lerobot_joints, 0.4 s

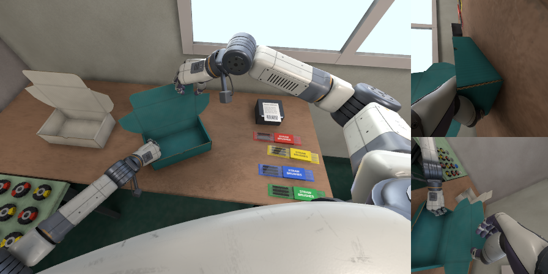R joints 60 44 -61 111 66 -54 -18, 562 -74 309, 38 6 -93, 28 95 17, 32, tips 15 23 125, 21 69 125, 4 70 125, -12 70 122, -28 73 109. L joints 19 38 -56 96 7 -23 -29, 541 127 31, 74 16 -66, -18 98 3, 5, tips 7 -29 123, 21 -48 125, 4 -49 124, -13 -48 122, -27 -49 109. Torso joints 771. Base. Head -14 57. Camera 118 -17 718, 52 -13 -84, -24 -97 0
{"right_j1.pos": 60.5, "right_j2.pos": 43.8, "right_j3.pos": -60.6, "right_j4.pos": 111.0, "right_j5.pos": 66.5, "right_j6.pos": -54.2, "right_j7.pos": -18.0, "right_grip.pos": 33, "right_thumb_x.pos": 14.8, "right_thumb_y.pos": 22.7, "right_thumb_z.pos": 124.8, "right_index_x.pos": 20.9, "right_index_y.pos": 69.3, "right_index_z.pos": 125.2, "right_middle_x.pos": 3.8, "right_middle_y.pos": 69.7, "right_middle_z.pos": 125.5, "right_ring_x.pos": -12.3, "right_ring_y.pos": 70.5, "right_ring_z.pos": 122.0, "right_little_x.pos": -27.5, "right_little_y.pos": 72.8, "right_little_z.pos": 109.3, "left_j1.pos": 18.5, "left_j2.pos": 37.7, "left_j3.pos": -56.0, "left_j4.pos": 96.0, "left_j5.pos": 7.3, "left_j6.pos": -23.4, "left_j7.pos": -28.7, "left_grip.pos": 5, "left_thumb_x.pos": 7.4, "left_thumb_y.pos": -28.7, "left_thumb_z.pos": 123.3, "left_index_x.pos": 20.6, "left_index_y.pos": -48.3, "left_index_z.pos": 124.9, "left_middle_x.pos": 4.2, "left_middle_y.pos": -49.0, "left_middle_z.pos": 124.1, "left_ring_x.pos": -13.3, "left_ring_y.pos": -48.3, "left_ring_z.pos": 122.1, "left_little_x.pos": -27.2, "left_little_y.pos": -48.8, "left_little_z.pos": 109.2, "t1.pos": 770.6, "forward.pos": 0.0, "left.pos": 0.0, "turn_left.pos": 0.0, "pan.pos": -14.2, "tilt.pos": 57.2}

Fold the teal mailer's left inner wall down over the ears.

{"right_j1.pos": 56.3, "right_j2.pos": 40.7, "right_j3.pos": -57.6, "right_j4.pos": 118.1, "right_j5.pos": 46.8, "right_j6.pos": -57.4, "right_j7.pos": 8.6, "right_grip.pos": 16, "right_thumb_x.pos": 15.2, "right_thumb_y.pos": 32.0, "right_thumb_z.pos": 122.8, "right_index_x.pos": 20.9, "right_index_y.pos": 64.8, "right_index_z.pos": 124.4, "right_middle_x.pos": 3.8, "right_middle_y.pos": 65.7, "right_middle_z.pos": 124.7, "right_ring_x.pos": -12.3, "right_ring_y.pos": 69.0, "right_ring_z.pos": 122.0, "right_little_x.pos": -27.5, "right_little_y.pos": 70.6, "right_little_z.pos": 109.4, "left_j1.pos": 17.7, "left_j2.pos": 37.2, "left_j3.pos": -55.2, "left_j4.pos": 96.4, "left_j5.pos": 6.3, "left_j6.pos": -24.1, "left_j7.pos": -28.4, "left_grip.pos": 0, "left_thumb_x.pos": 8.8, "left_thumb_y.pos": -46.6, "left_thumb_z.pos": 118.2, "left_index_x.pos": 19.8, "left_index_y.pos": -40.0, "left_index_z.pos": 121.4, "left_middle_x.pos": 4.4, "left_middle_y.pos": -46.3, "left_middle_z.pos": 122.7, "left_ring_x.pos": -11.7, "left_ring_y.pos": -44.3, "left_ring_z.pos": 120.1, "left_little_x.pos": -27.1, "left_little_y.pos": -48.7, "left_little_z.pos": 109.1, "t1.pos": 770.6, "forward.pos": 0.0, "left.pos": 0.0, "turn_left.pos": 0.0, "pan.pos": -14.1, "tilt.pos": 57.2}
